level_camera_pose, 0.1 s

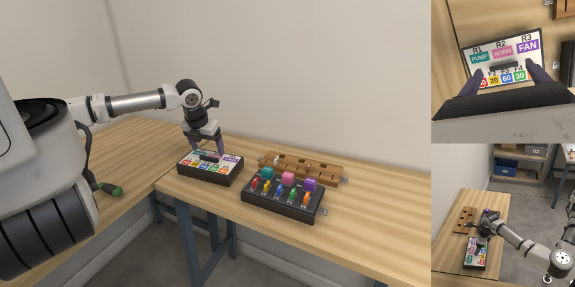R -59 403 715, 14 95 27, 88 0 -47, 92. Camera 496, -4 47 88, 100 8 0
R485601429514595527588500453092

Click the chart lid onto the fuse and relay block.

R485603429
